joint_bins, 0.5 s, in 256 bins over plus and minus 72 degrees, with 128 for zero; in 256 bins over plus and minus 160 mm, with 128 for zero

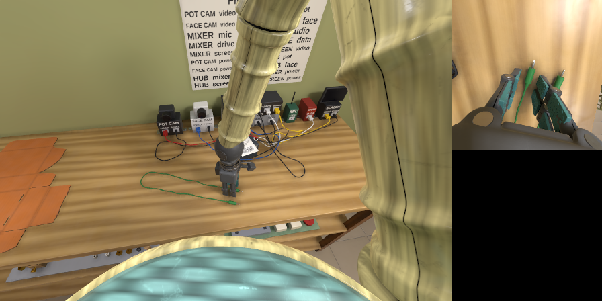R joints 142 -14 25 130 -32 -13 159, 493 4 19, 0 -4 -100, -98 17 -1, 33. Torso joints 693. Base. Head 3 48. Camera 129 4 639, 67 3 -75, 5 -100 0

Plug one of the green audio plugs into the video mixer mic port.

128 128 128 128 128 128 128 2 128 128 128 128 128 128
